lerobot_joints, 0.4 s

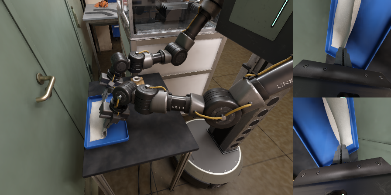R joints 31 -4 -12 69 7 -72 -82, 697 -164 68, 49 2 -87, 87 -4 48, 2. L joints 40 -7 -31 55 -10 -66 -49, 700 27 67, 48 -8 -87, -87 0 -48, 2. Torso joints 765. Base. Camera 627 432 594, -19 -70 -69, -97 26 0
{"right_j1.pos": 31.3, "right_j2.pos": -4.1, "right_j3.pos": -12.1, "right_j4.pos": 69.0, "right_j5.pos": 7.1, "right_j6.pos": -71.6, "right_j7.pos": -82.4, "right_grip.pos": 2, "left_j1.pos": 40.2, "left_j2.pos": -6.7, "left_j3.pos": -31.2, "left_j4.pos": 55.5, "left_j5.pos": -9.6, "left_j6.pos": -66.0, "left_j7.pos": -49.3, "left_grip.pos": 2, "t1.pos": 765.3, "forward.pos": 0.0, "left.pos": 0.0, "turn_left.pos": 0.0}

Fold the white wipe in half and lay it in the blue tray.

{"right_j1.pos": 28.0, "right_j2.pos": -4.0, "right_j3.pos": -12.6, "right_j4.pos": 70.2, "right_j5.pos": 6.8, "right_j6.pos": -76.9, "right_j7.pos": -81.9, "right_grip.pos": 3, "left_j1.pos": 36.8, "left_j2.pos": -7.6, "left_j3.pos": -29.1, "left_j4.pos": 56.2, "left_j5.pos": -12.2, "left_j6.pos": -71.1, "left_j7.pos": -48.9, "left_grip.pos": 3, "t1.pos": 765.3, "forward.pos": 0.1, "left.pos": 0.0, "turn_left.pos": 0.0}
